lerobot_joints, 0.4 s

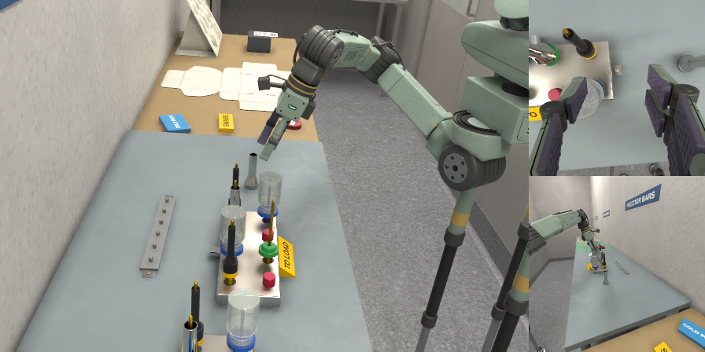R joints 73 112 -64 113 101 -95 -115, 688 -91 191, 35 -12 -93, -33 -94 0, 58. Torso joints 600. Base. Camera 1009 981 715, -25 -84 -47, -97 25 7
{"j1.pos": 72.8, "j2.pos": 111.9, "j3.pos": -63.6, "j4.pos": 113.1, "j5.pos": 101.1, "j6.pos": -94.6, "j7.pos": -114.7, "grip.pos": 49, "t1.pos": 599.7, "forward.pos": 0.0, "left.pos": 0.0, "turn_left.pos": 0.0}

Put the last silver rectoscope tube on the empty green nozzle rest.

{"j1.pos": 81.6, "j2.pos": 110.1, "j3.pos": -64.1, "j4.pos": 110.8, "j5.pos": 96.7, "j6.pos": -94.8, "j7.pos": -116.3, "grip.pos": 29, "t1.pos": 598.9, "forward.pos": 0.1, "left.pos": -0.1, "turn_left.pos": 0.0}
